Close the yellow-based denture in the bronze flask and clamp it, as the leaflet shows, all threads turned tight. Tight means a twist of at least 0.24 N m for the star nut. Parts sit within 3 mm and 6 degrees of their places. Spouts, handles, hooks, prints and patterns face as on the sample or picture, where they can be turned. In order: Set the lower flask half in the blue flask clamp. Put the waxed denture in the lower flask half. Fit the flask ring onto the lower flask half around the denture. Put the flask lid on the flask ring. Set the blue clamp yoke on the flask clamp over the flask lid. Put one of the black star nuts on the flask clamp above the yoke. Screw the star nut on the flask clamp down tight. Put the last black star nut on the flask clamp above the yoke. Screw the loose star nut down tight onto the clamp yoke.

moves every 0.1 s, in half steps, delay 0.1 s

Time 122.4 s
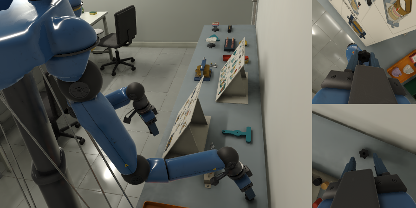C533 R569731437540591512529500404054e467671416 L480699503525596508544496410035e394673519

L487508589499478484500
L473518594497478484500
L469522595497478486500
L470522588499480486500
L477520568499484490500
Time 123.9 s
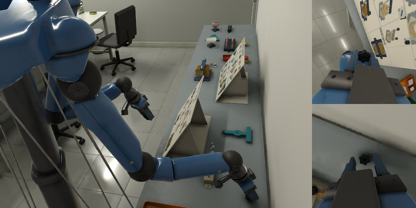C533 R573738439540591512530500404054e472669417 L473705536540591514565483426035e375667503

R498526500
R498516500
hold
hold
R500500500500500500470
hold
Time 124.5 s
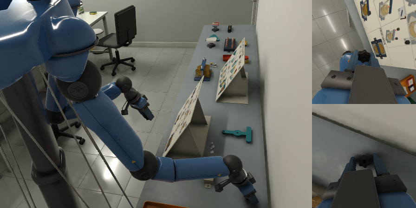C533 R573742439540591512530500404054e474668417 L472705536540591514565483426035e375667503

hold
hold
hold
hold
R500496500
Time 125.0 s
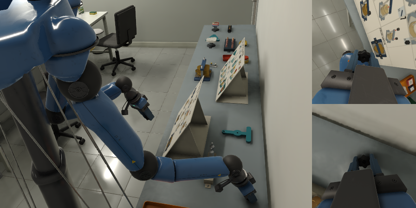C533 R573742439540591512530500404035e474668417 L472705536540591514565483426035e375667503

R500476500
R500454500
R500442500
R498442500
R500450500
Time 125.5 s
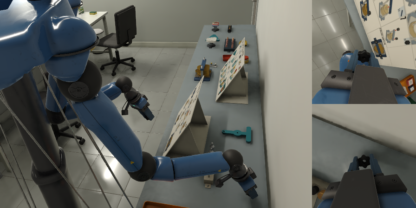C533 R573734439540591512530500404034e472669417 L473705536540591514565483426035e375667503

R500466500
R500482500
hold
hold
hold
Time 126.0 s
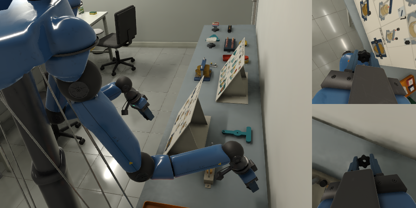C533 R573726439540591512530500404034e471669417 L473705536540591514565483426035e375667503

R470490496500498500500
R435480493
R413474490498496498500
R403468489
R399468487498496500500
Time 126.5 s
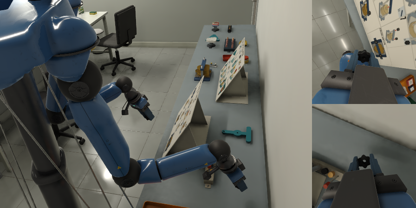C533 R559722437541590512532499405034e459673415 L473705536540591514565483426035e375667503

R401470487498496500500
R401470487498496500500
R401470489498496500500
R399470489498496500500
R399470489498496500500
